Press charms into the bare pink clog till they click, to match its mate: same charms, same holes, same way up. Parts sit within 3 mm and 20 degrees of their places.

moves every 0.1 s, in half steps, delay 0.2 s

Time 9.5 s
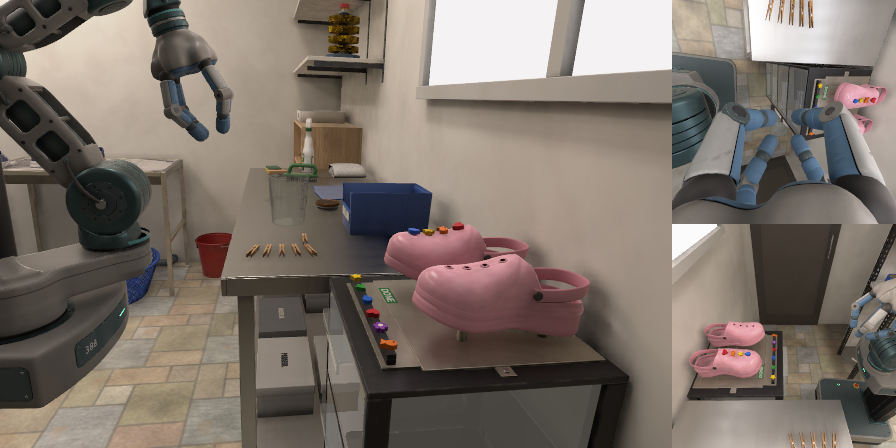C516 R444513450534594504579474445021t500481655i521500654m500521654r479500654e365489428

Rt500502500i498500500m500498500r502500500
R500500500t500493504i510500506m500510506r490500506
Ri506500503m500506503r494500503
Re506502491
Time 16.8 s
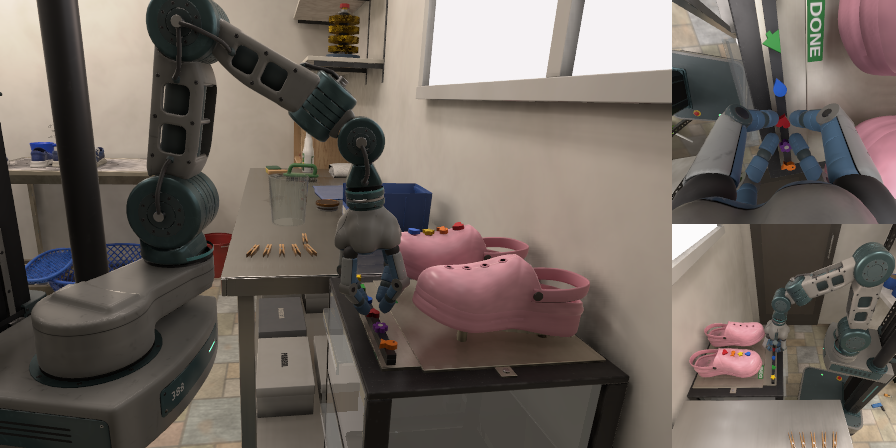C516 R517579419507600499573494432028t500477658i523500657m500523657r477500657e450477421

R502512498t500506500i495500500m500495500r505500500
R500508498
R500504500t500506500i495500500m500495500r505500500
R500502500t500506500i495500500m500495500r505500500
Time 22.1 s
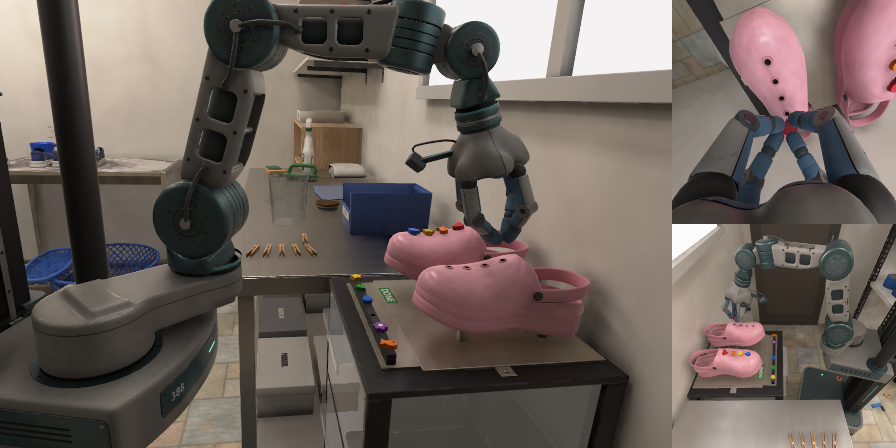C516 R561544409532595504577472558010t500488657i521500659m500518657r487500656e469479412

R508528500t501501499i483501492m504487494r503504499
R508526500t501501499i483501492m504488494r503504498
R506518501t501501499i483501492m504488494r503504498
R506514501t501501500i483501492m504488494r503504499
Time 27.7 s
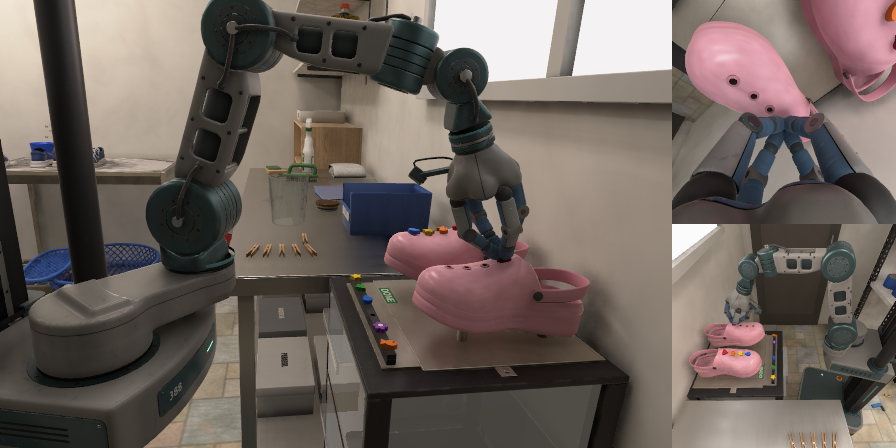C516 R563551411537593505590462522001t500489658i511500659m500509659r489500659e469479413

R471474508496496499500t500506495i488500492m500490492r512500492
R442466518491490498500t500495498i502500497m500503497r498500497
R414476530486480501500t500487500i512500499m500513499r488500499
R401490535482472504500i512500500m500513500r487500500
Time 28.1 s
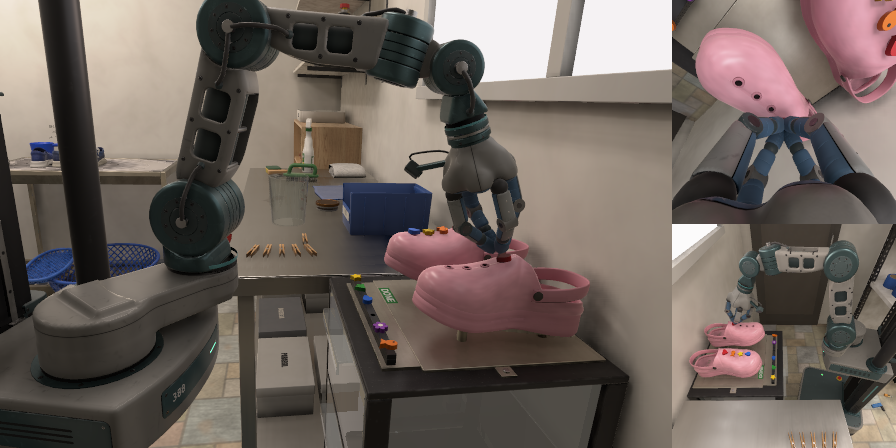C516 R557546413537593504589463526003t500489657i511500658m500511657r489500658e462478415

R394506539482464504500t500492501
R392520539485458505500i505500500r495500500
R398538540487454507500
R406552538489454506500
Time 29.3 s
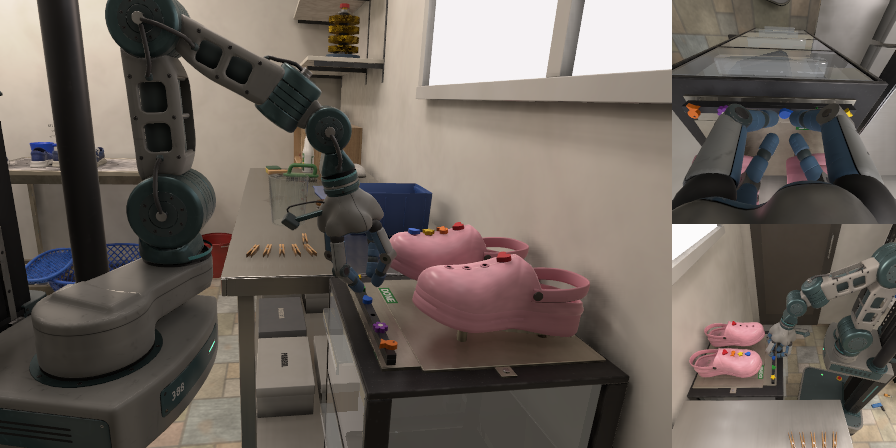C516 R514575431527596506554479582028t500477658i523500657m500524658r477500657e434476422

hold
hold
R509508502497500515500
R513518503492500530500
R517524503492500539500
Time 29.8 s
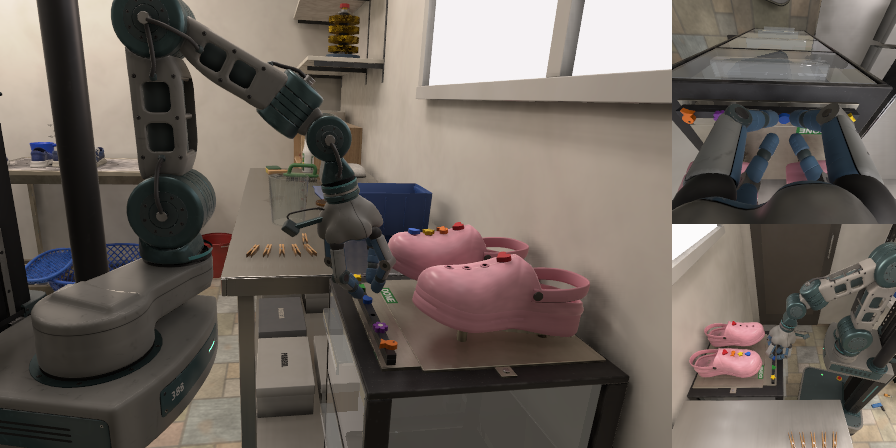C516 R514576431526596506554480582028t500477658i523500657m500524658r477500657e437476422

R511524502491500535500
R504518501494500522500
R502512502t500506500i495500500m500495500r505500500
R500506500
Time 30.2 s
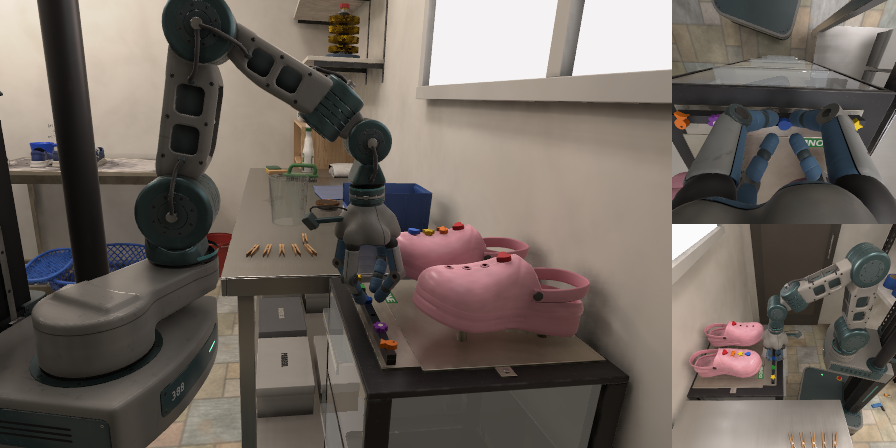C516 R516581432501600500557499582028t500477658i523500657m500524658r477500657e455477423

R500504498t500506500i495500500m500495500r505500500
Rt500506500i495500500m500495500r505500500
R500502500t500506500i495500500m500495500r505500500
Rt500502499i495500500m500499500r505500500
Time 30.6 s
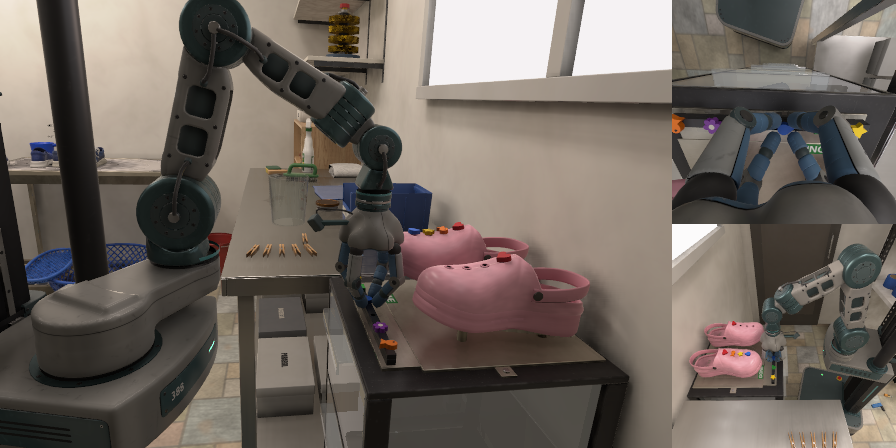C516 R516582432500600500557500582017t500483658i519500657m500519658r481500658e456478423

Rt500504497i496500497m500495497r505500497
Rt500508495i490500494m500489494r510500494
Rt500512494i485500491m500484491r515500491
hold
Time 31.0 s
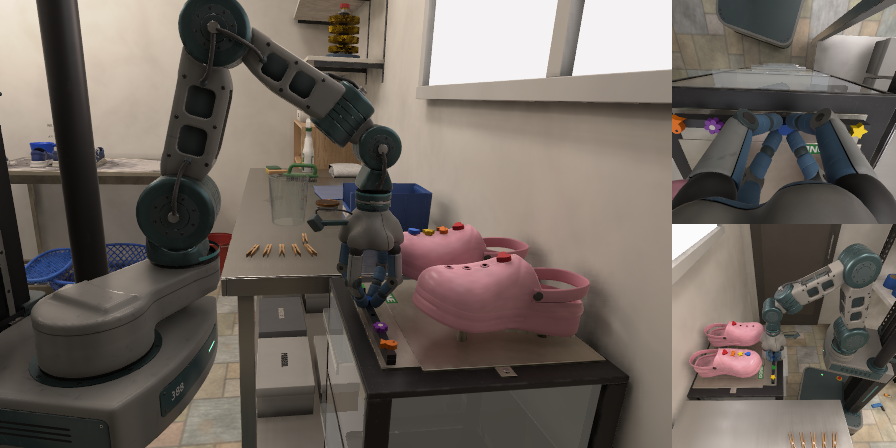C516 R516582431500600499557500582015t500484658i517500658m500518658r483500658e456478423

hold
R502496502i486500493
R502490502
R502482502
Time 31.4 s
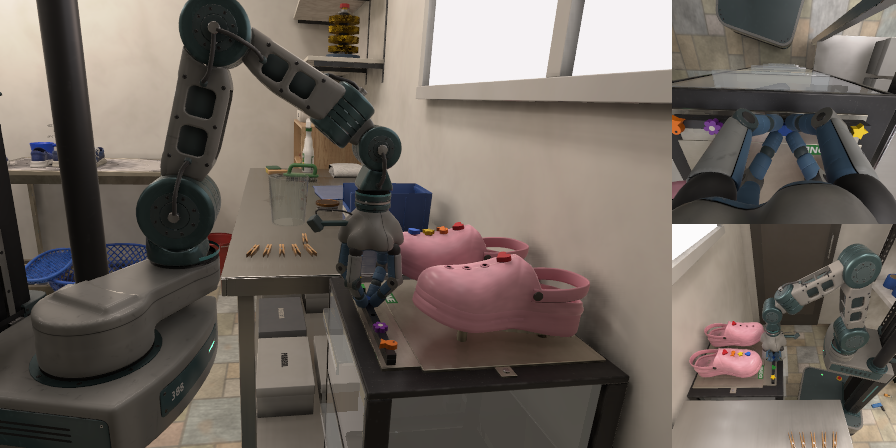C516 R515582431500600499557501582013t500485657i516500657m500517657r484500657e456478423

R502474500502502498500
R500462498502512491500t500508496i488500494m500487494r512500494
R499448496504524481500t500507497i491500495m500490495r510500495
R501438494510540467500m500489495
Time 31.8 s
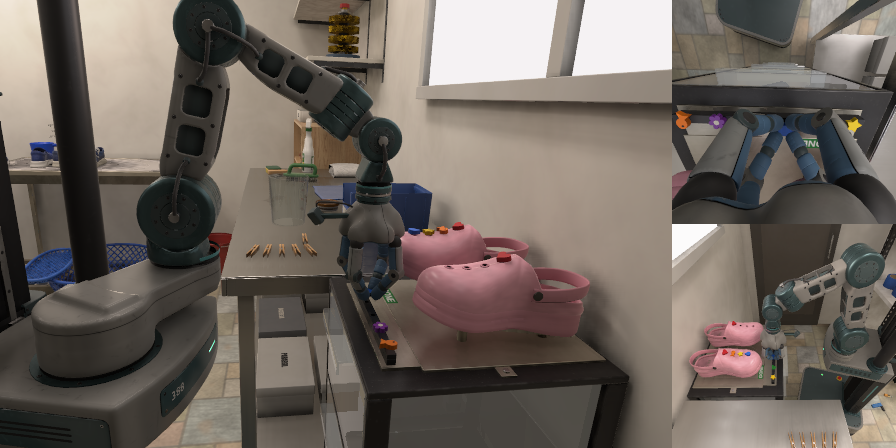C516 R516577431503600500560498580012t500486657i516500657m500517657r484500657e451477422

R508434490514556458500t500508496i489500494m500487494r511500494
R519434484517570466500t500509496i487500494m500486493r513500494
R526436478523578481500t500510495i486500493m500484492r514500493
R537440472525584491500
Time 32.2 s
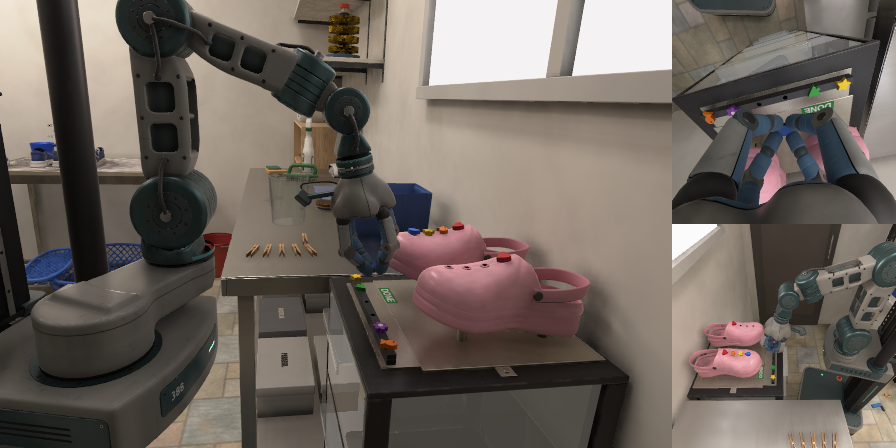C516 R518563430529596503582474550013t500486657i516500657m500517657r484500657e432476422

R542446467526586497500r514500492
R548454464526586499500
R553460458525584503500
R557470458518578519500
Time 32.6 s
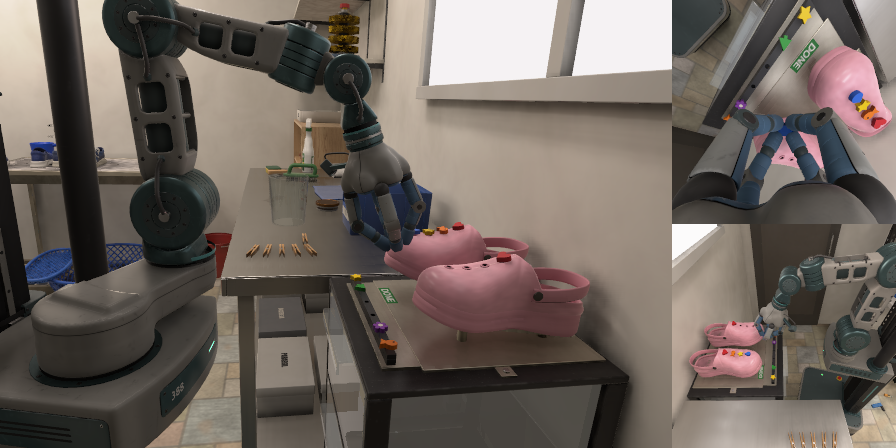C516 R527551423534594501593466487012t500486657i516500657m500517657r484500657e434476421

R560478457512570538500
R557488461506556550500
R550496465503540553500
R539502471502522540500
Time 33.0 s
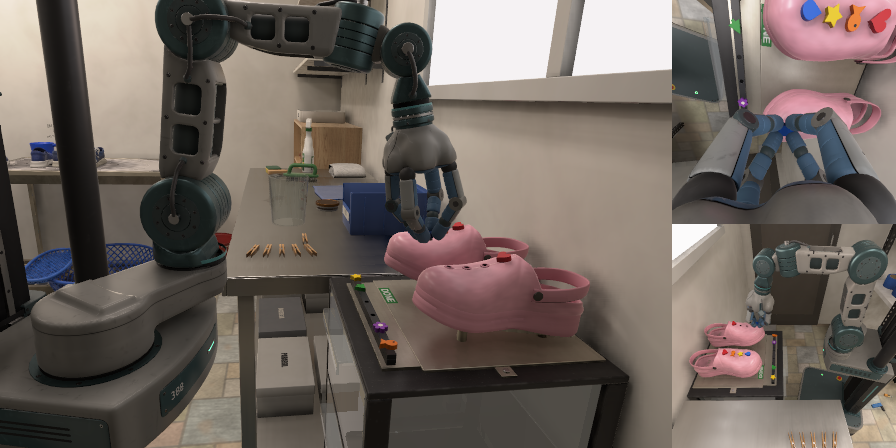C516 R538546414510599497579490439012t500486657i516500657m500517657r484500657e459477418

R530506479503510524500
R516502487500504510500
Rt500507497i490501496m500489495r509501496
R500500500500498500500
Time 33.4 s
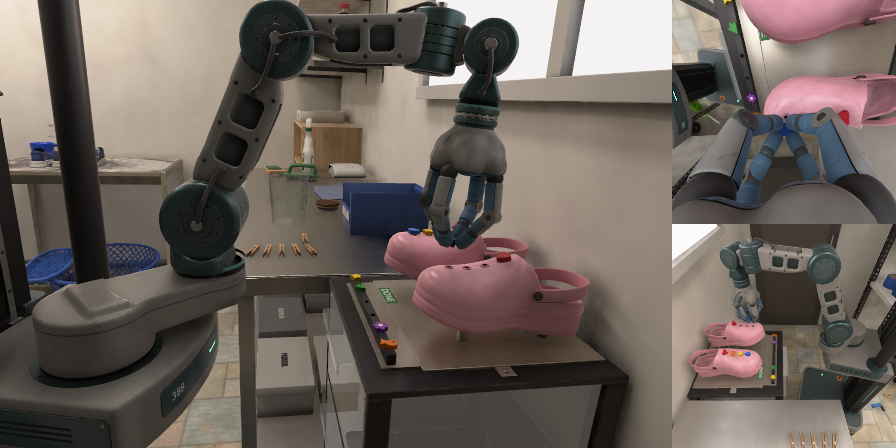C516 R544546409489599498571506430012t500486657i516500657m500517657r484500657e480481412

hold
Ri490501495r510501495
hold
R500506498
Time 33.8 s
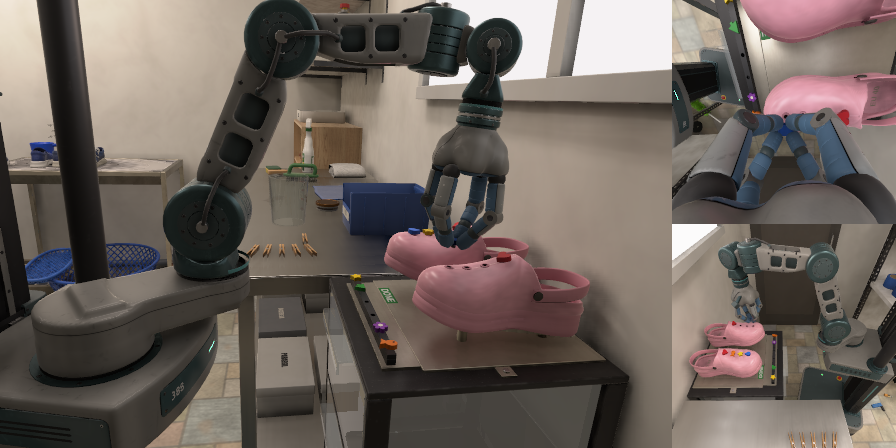C516 R544546409489599498572506431013t500485658i516500657m500517657r484500657e480481412

R498520498e498512521
R498528498
R496528501500502500500
R498522498
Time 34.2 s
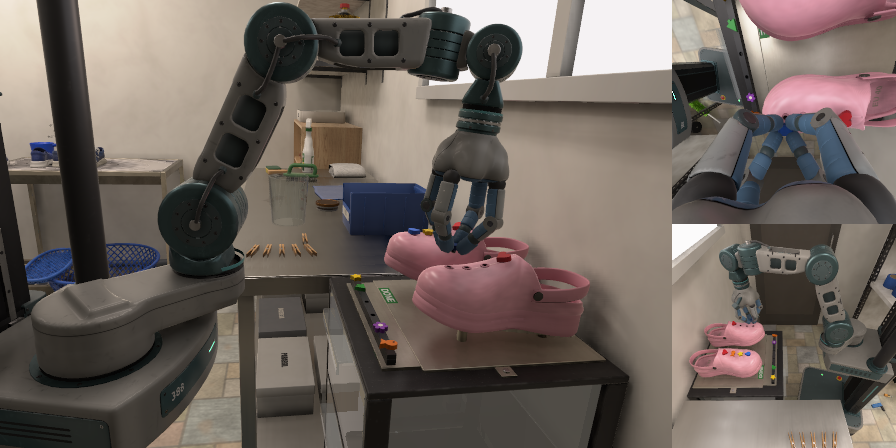C516 R544550409489599498572507431013t500485658i516500657m500517657r484500657e480483415

R498516498500500500500
R498510500
R498508500
R500506498
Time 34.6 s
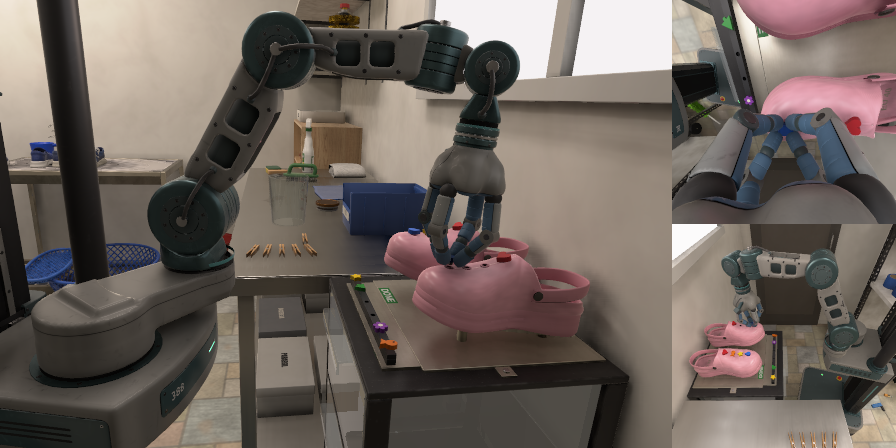C516 R543553409489599498572507431013t500485658i516500657m500517657r484500657e479484416

R500504500
R500502500
hold
Ri489501495m500487494r511501495
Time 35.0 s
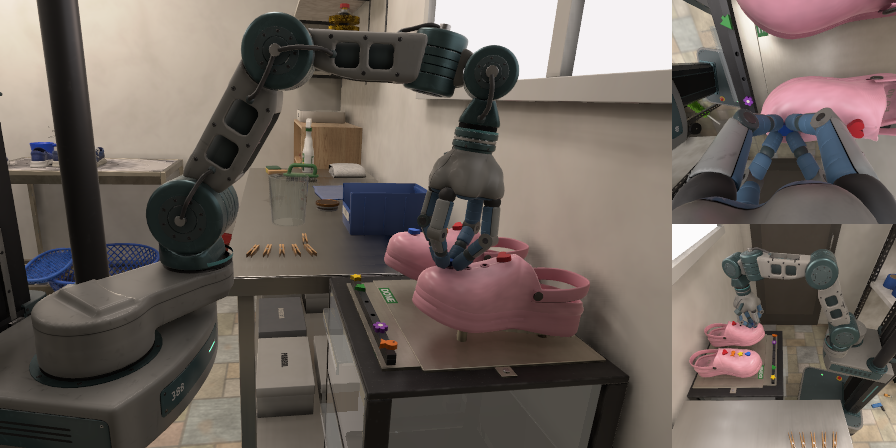C516 R543554409489599498572507431013t500485658i516500657m500517657r484500657e479485416

Rt500507497i490501495m500488494r510501495
hold
Rt500505497i492501496m500491496r508501496
Rt500502499i497500499m500497499r503500499
Rt500499500i501500500m500501500r499500500
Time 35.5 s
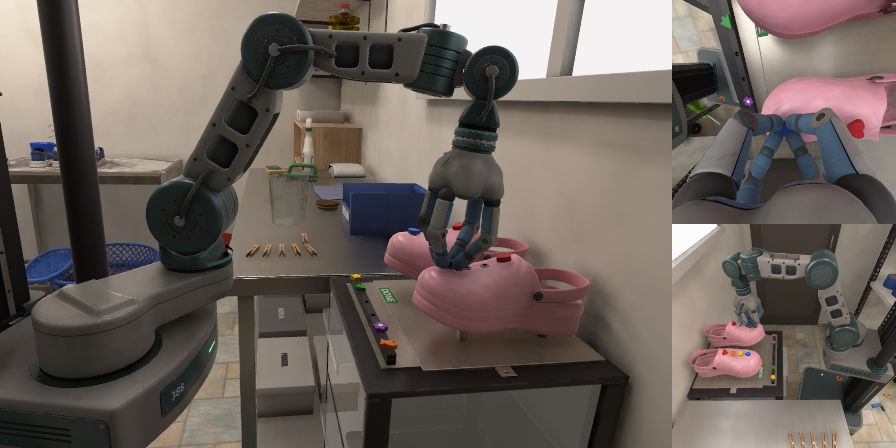C516 R543554409489599498572507431013t500485658i516500657m500517657r484500657e479485416

Rt500497500i503500500m500503500r497500500
Rt500495500i505500500m500505500r495500500
Rt500493500i506500500m500506500r494500500
Rt500495500i503500500m500502500r497500500
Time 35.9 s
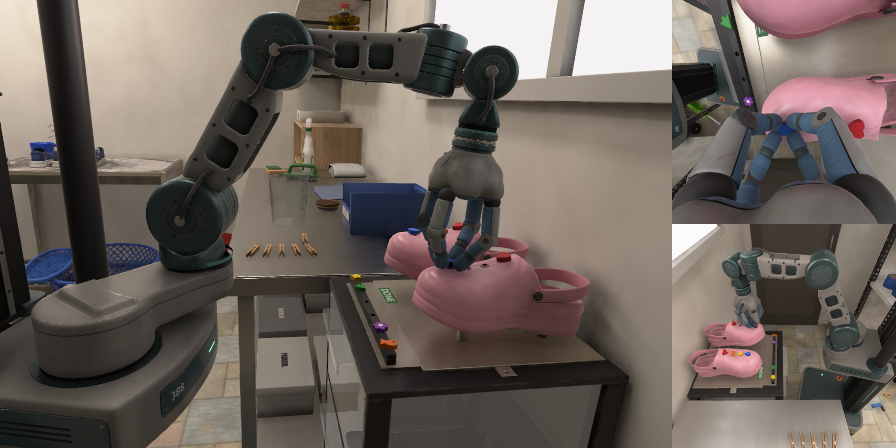C516 R543554409489599498572507431019t500482658i519500658m500520658r481500657e479485416

Rt500498500
hold
R502492500
R502484500
R504482499
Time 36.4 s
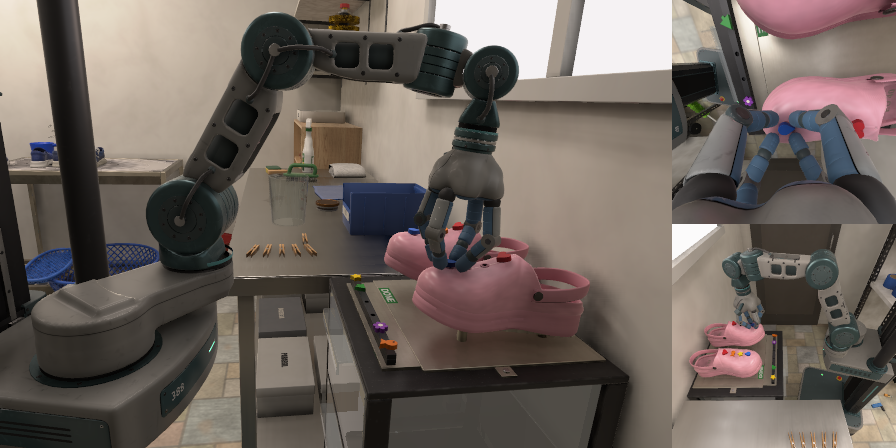C516 R543554409489599498572507430026t500478658i522500658m500522658r478500658e479484416

R504486499
R502492500
hold
hold
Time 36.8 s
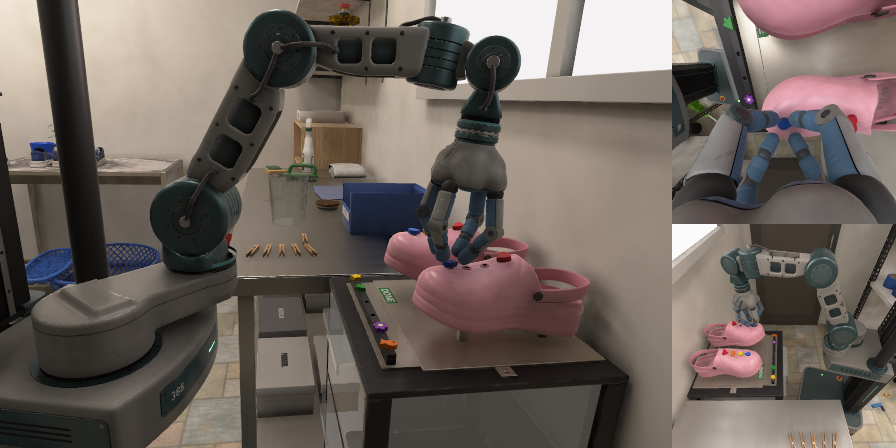C516 R544551409489599498572507431026t500478658i522500658m500522658r478500658e480484415

hold
R502500500502484500500t500506500i495500500m500494500r505500500
R504500499504466501500
R502500500507438503500t500506500i495500500m500494500r505500500
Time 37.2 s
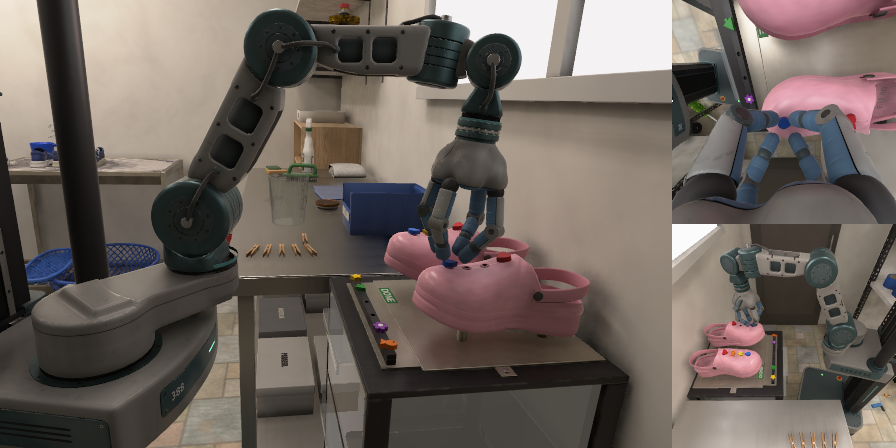C516 R544551409489599498572507431025t500478658i522500658m500522658r478500658e480484415

R502500498509412502500t500506500i494500500m500494500r505500500
R500498498511400502500t500506500i495500500m500494500r505500500
R500498500511406502500t500506500i494500500m500494500r505500500
R500500500508440500500t500506500i494500500m500494500r505500500e499498494
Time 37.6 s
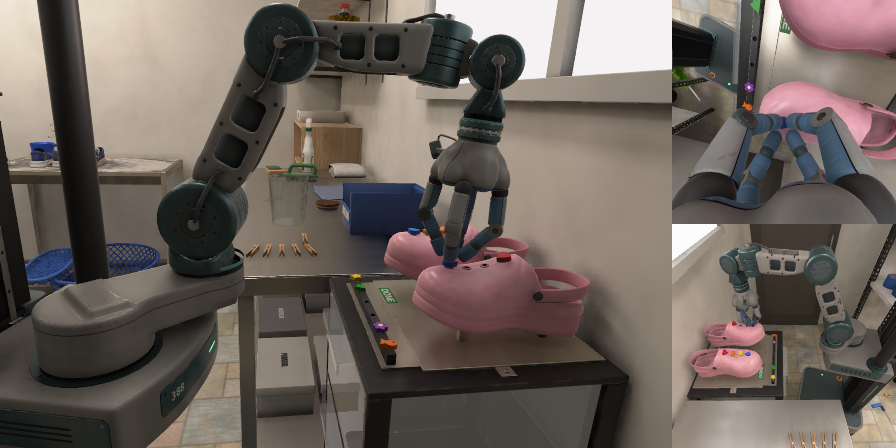C516 R545551408489599498597510476010t500486658i516500658m500515658r484500658e480481412

Rt500506500i494500500m500494500r506500500
R498504500t500505499i493500499m500494499r506500499
R500508500r508500498
R500514498t500507496i491500496m500492496r508500496
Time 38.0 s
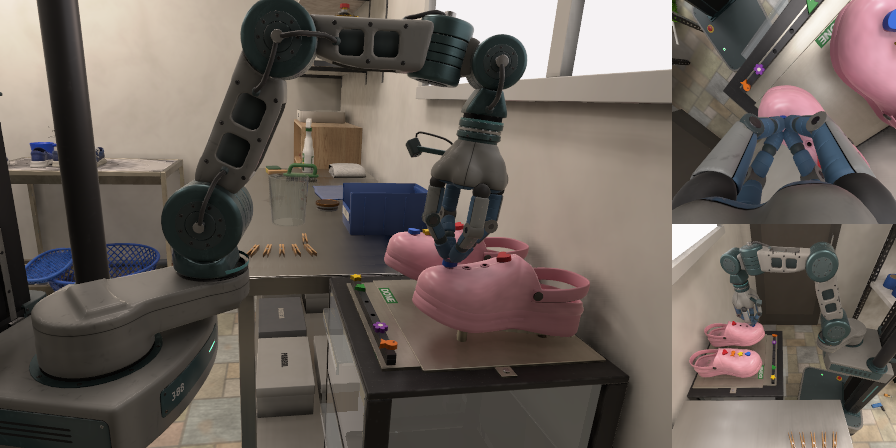C516 R544551409489599498599511513001t500490660i512500659m500511659r487500659e480481411

R498518498t500508496i490500494m500490495r509500495
R498524498t500511494i485500491m500485492r514500492
R498528500498500502500t500514492i480500488m500481489r519500489
R498532502494500501500
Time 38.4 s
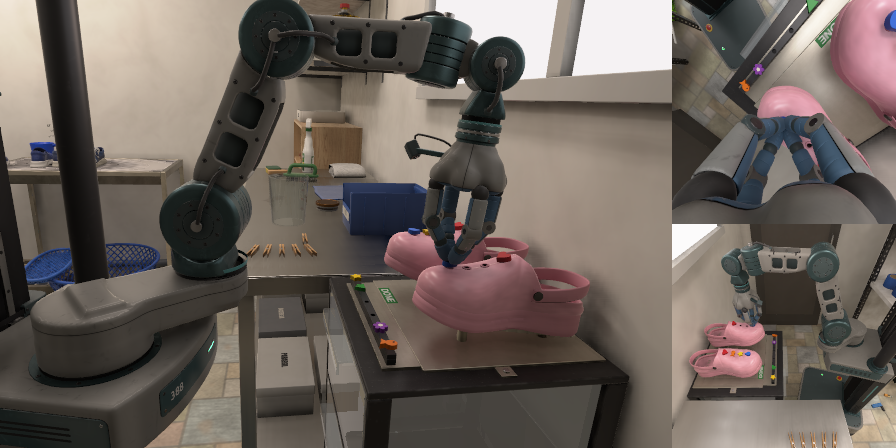C516 R544552408490600499599510512000t500492659i512500659m500509659r488500659e479481411

R496534501490500502500t500513493
R498536500496500509500
R500536498505502515500
R499536496512502510500
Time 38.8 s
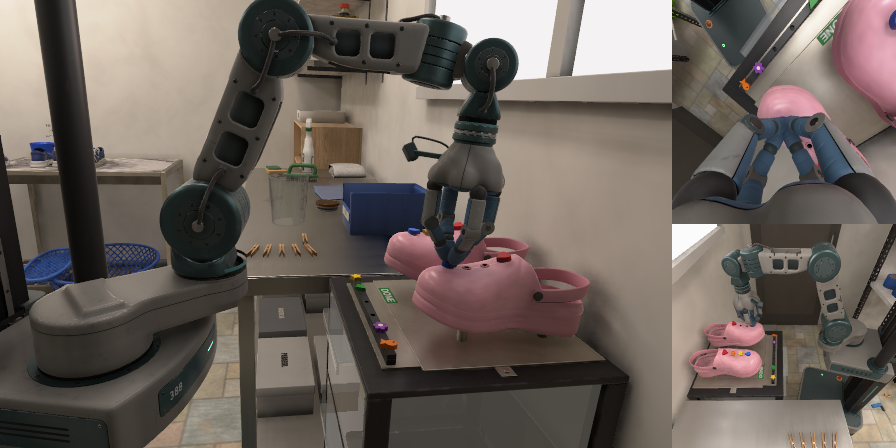C516 R544552409491599495599509512000t500492658i511500659m500509658r489500658e480481412

R495534497512502498500
R494534499504502491500e472500512
R494534501496500491500e470498525
R496534501492500493500
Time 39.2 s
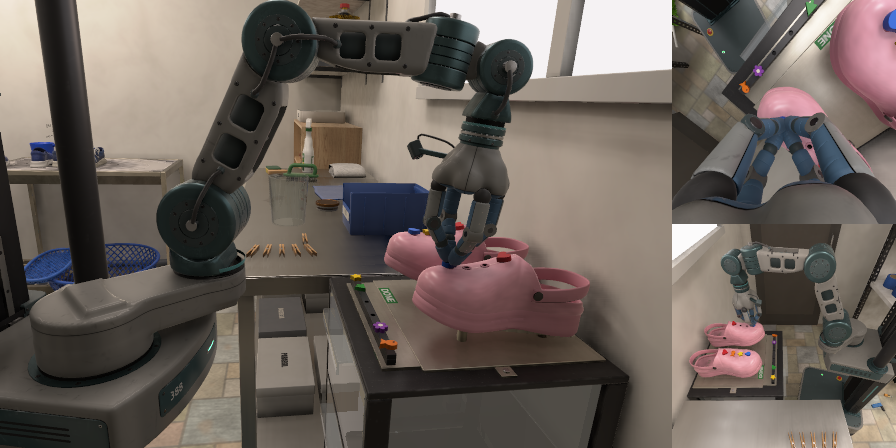C516 R544552408490600502599509513000t500492658i511500659m500509658r489500658e479482411

hold
hold
hold
R502512500
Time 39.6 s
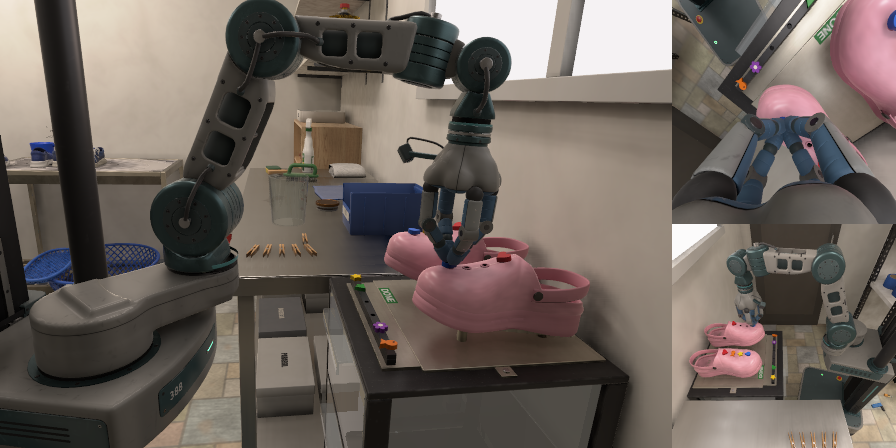C516 R544552408496600499599504513000t500493657i511500659m500509658r489500658e476481414

R501490504500500502500i481500489r518500490
R488476523502496489500t500505496i488500493m500490493r511500493
R466466544500492471500t500493498i502500497m500504497r497500497
R444474565502484453500t500485499i512500498m500514499r488500499
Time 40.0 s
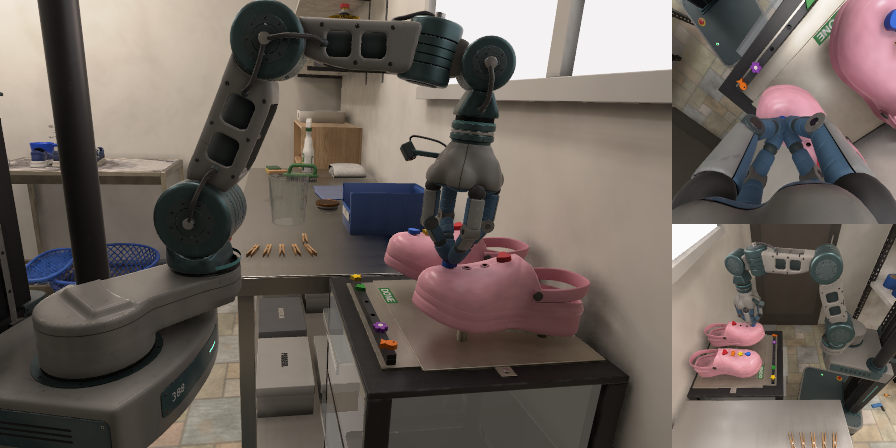C516 R544550410497600499599503514000t500492658i511500659m500509658r489500658e473480414

R433488579504474442500t500485500i512500499m500514500r488500500
R424504587504466458500t500490501
R423518592501460484500
R431536592500458498500
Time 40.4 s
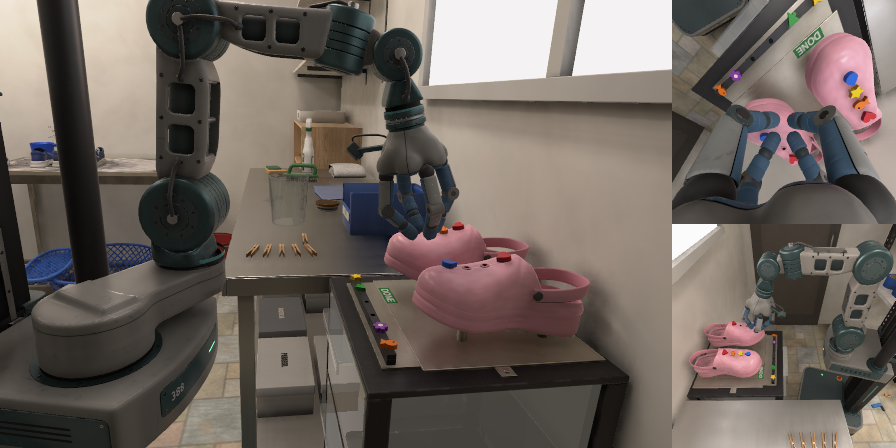C516 R531547426531595504590469530027t500476657i522500657m500522657r477500658e440476421

R431546590498456502500i501500500m500501500
R436560583498458502500
R446576573499462504500
R463584557499472504500
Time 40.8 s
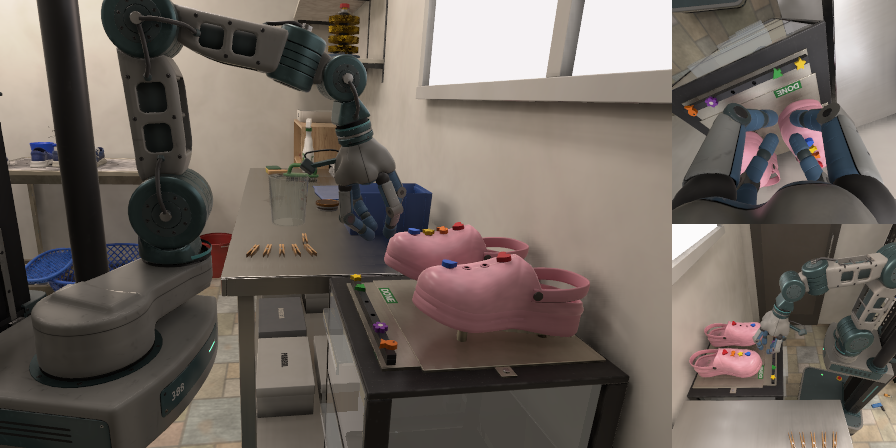C516 R517556446529595513576469557029t500476657i524500657m500524658r476500658e430476422

R476580540499482504500
R488564523498490502500
R498546509500496502500
R500524502
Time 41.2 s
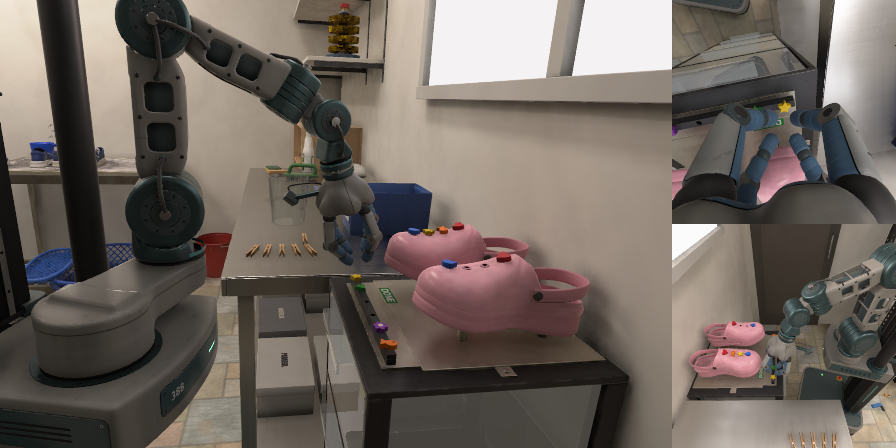C516 R511573455524596515567472569029t500476657i524500657m500524658r476500658e435476424

hold
hold
hold
hold
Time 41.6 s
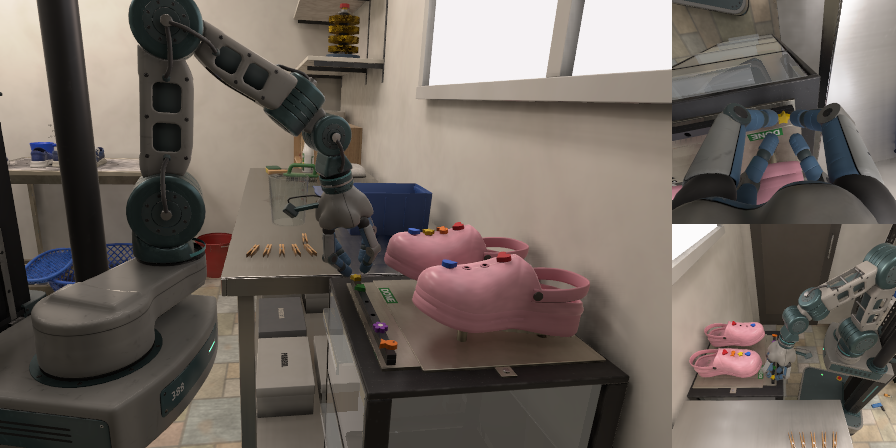C516 R511576456524596516567472569029t500476657i524500657m500524658r476500658e437476424

R505506503494500509500
R509512504487500517500
R511516506484500522500
R508516507486500521500
R505516505486500521500
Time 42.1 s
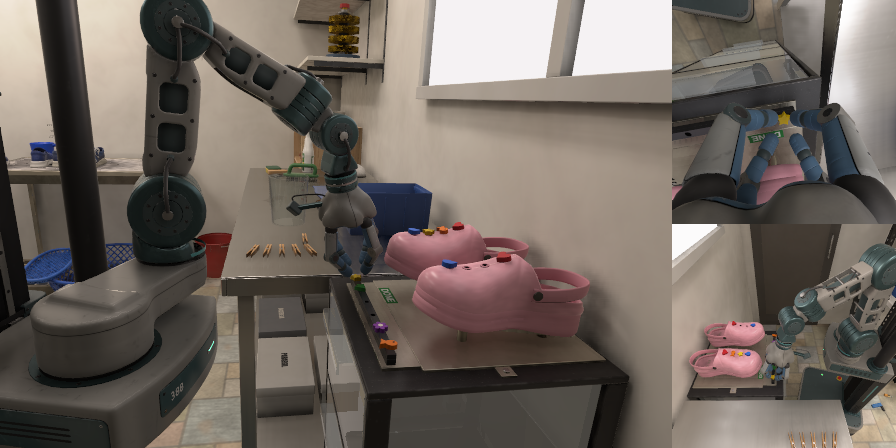C516 R512577456516598510569482570029t500476657i524500657m500524658r476500658e445477427

R507516503486500521500
R504514501
R502512500497500505500t500505500i495500500m500495500r506500500
R498506498
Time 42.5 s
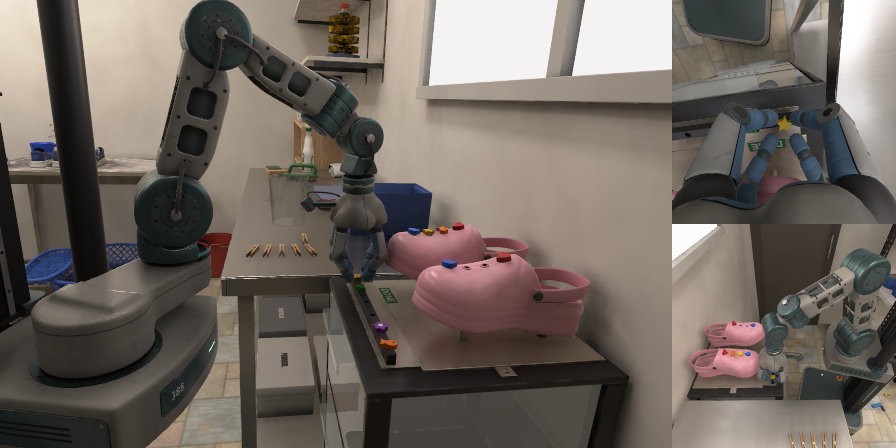C516 R513581457501600500570499571029t500476657i524500657m500524658r476500658e456479431

R500504500t500505500m500495500r506500500
Rt500505500i501500500m500495500r506500500
Rt500503500m500497500r506500500
Rt500502499i496500498m500497498r504500498
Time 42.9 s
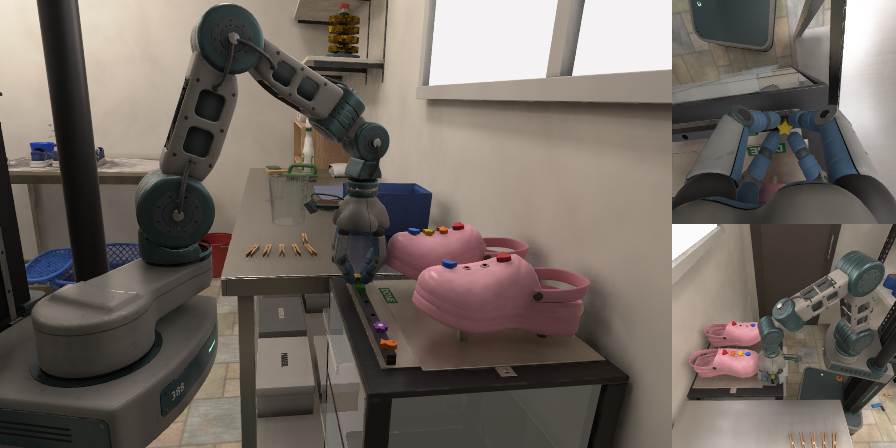C516 R512582457500600500570501571020t500481658i521500658m500520658r481500658e456480432

R500502500t500505497i489500496m500491495r508500495
Rt500509495i484500493m500485492r513500492
hold
Rt500509495i483500492m500485492r514500492
